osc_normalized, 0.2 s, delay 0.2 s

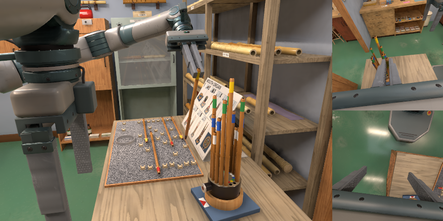R 469 -231 278, 0 0 -100, 0 100 0, 128. L 749 116 386, 5 -78 -62, -100 -6 -1, 9. Base. Camera 567 -526 489, 13 94 -31, 99 -14 -3

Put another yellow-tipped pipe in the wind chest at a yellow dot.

[0.000, 0.000, 0.000, 0.000, 0.000, 0.000, -1.00, 0.075, -0.059, 0.048, -0.217, -0.001, 0.006, 1.00, 0.000, 0.000, 0.000]
